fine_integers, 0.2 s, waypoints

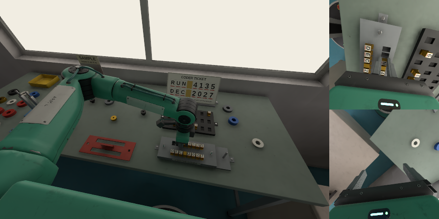R 429 -549 231, -1 -1 -100, 58 81 -1, 110. L 442 -11 38, 0 0 -100, 100 0 0, 17. Base. Camera 134 11 564, 69 12 -72, 17 -99 0
42856,-54871,23077,-9618,-29871,101,11000,44237,-1068,3802,22253,22161,-31,1690,0,0,0

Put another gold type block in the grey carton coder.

42833,-54865,23090,-9618,-29872,99,11000,44239,-1070,3768,22391,22103,79,2565,73,-53,-3
